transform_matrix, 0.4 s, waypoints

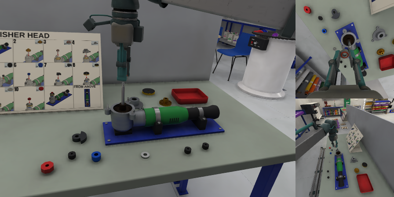R 764 -542 213, 0 -1 -100, -38 -93 0, 25. Base. Camera 846 -4 403, -25 -86 -44, -97 25 7
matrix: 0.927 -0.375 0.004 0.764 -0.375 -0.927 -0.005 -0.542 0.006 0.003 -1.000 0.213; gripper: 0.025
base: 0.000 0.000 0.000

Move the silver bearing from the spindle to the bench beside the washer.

matrix: 0.927 -0.376 0.002 0.775 -0.376 -0.927 -0.005 -0.453 0.003 0.004 -1.000 0.169; gripper: 0.023
